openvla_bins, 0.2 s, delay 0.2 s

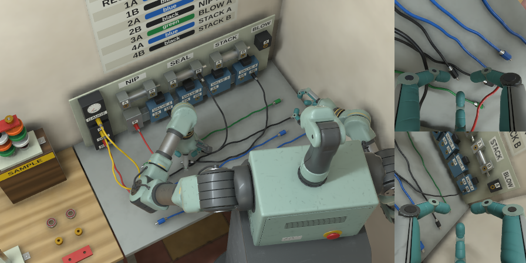R 353 -100 1882, -64 -33 69, 50 -86 6, 42, tips 0 -29 132, 25 15 132, -25 14 133. L -39 98 1927, 1 62 78, 1 78 -62, 41, tips 0 29 132, 25 -14 133, -25 -14 133. Base. Camera 1761, -1 -51 -86

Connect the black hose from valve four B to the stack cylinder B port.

128 128 127 128 128 128 75 128 128 128 128 128 128 128 128 128 128 128 128 127 129 129 74 128 128 128 128 128 128 128 128 128 128 128 128
